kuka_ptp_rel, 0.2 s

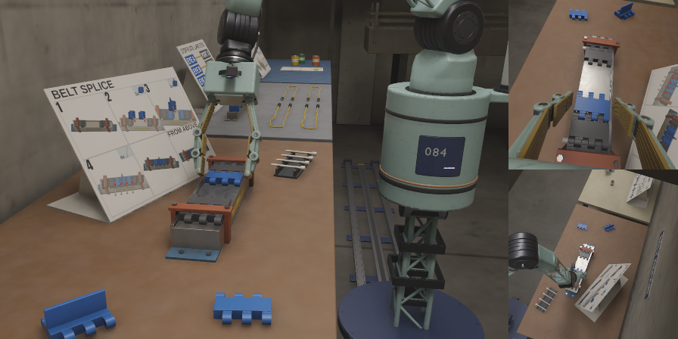R joints 62 43 124 96 27 25, 498 -550 80, 52 0 -85, 0 -100 0, 98. Torso joints 221. Base. Camera 1524 -334 433, -94 -14 -32, -14 99 0

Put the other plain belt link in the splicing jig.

PTP_REL {A1 0.01, A2 -0.90, A3 0.09, A4 -1.45, A5 -0.07, A6 1.63}
